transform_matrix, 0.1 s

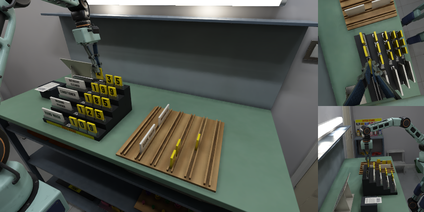R 589 182 237, -1 -18 -98, -100 2 1, 7. Base. Camera -7 -391 505, 78 32 -53, 39 -92 1
matrix: -0.013 -1.000 -0.014 0.589 -0.984 0.015 -0.178 0.182 0.178 0.011 -0.984 0.237; gripper: 0.007
base: 0.000 0.000 0.000

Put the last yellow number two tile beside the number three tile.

matrix: -0.011 -1.000 -0.005 0.597 -0.985 0.012 -0.173 0.179 0.173 0.003 -0.985 0.231; gripper: 0.000
